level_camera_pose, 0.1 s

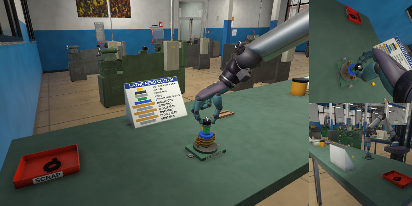R 170 273 607, 1 100 0, -97 1 24, 22, tips 14 28 124, 23 65 125, 6 65 125, -10 43 56, -22 42 51. Base. Camera 395, -1 32 95, 100 3 0
R543568402501600500403501524022t500500500i500500500m500500500r500500500l500500500 B500500500

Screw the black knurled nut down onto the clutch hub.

R543568402501600500427500568007t503520494i499492498m500490496
